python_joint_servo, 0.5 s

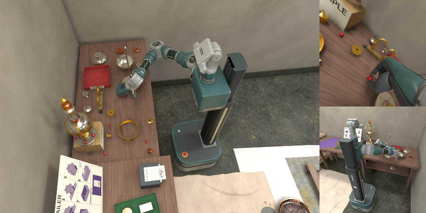R joints 60 53 -66 116 37 -86 61, 542 -190 785, -1 -13 -99, 99 -10 0, 5, tips 15 33 124, 15 60 126, 6 44 65, -10 42 57, -22 41 52. Torso joints 551. Base. Camera 458 756 2165, -9 -51 -86, -98 18 0
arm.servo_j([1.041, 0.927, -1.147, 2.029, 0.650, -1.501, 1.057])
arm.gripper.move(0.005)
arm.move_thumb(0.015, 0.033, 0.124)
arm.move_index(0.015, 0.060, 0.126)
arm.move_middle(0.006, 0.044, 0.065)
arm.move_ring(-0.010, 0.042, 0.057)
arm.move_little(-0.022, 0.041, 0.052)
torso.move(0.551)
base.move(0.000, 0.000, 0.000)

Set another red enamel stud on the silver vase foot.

arm.servo_j([1.004, 1.037, -1.082, 2.031, 0.644, -1.727, 1.353])
arm.gripper.move(0.000)
arm.move_thumb(0.016, 0.045, 0.120)
arm.move_index(0.017, 0.048, 0.122)
arm.move_middle(0.006, 0.045, 0.063)
arm.move_ring(-0.010, 0.043, 0.056)
arm.move_little(-0.021, 0.041, 0.051)
